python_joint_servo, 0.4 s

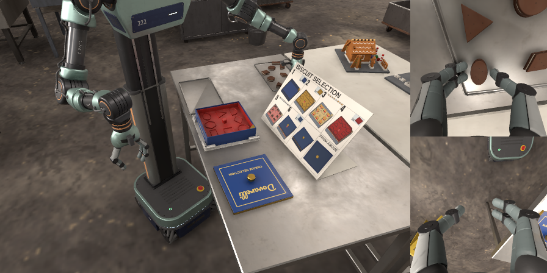R joints -1 27 113 29 -110 -79, 401 -340 154, 0 0 -100, 0 100 0, 50, tips 0 -34 145, 12 33 146, -12 33 146. L joints 2 52 47 59 -66 -78, 321 678 21, 0 0 -100, -75 66 0, 40, tips 0 29 146, 12 -28 146, -12 -27 146. Torso joints 906. Base. Camera 1084 -559 822, -60 47 -65, 64 77 -4
right.servo_j([-0.011, 0.468, 1.966, 0.498, -1.912, -1.385])
right.gripper.move(0.050)
right.move_thumb(0.000, -0.034, 0.145)
right.move_index(0.012, 0.033, 0.146)
right.move_middle(-0.012, 0.033, 0.146)
left.servo_j([0.029, 0.903, 0.812, 1.035, -1.150, -1.353])
left.gripper.move(0.040)
left.move_thumb(0.000, 0.029, 0.146)
left.move_index(0.012, -0.028, 0.146)
left.move_middle(-0.012, -0.027, 0.146)
torso.move(0.906)
base.move(0.000, 0.000, 0.000)

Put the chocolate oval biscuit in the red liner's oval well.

right.gripper.move(0.049)
left.servo_j([0.030, 0.903, 0.810, 1.035, -1.149, -1.354])
left.gripper.move(0.027)
left.move_thumb(0.000, 0.020, 0.144)
left.move_index(0.012, -0.021, 0.145)
left.move_middle(-0.012, -0.021, 0.145)
